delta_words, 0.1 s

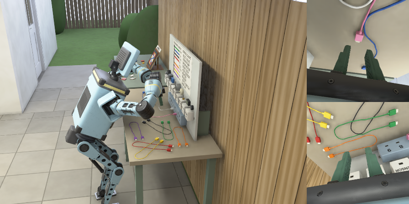R 60 908 2022, 21 98 1, -2 -1 100, 30. L -12 1080 2570, -2 86 51, -100 -1 -3, 30. Base. Camera 1160, 0 41 91, 100 0 0

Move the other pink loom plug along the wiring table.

R right 0 L down 4 away 2 tipaway 0 B500500500
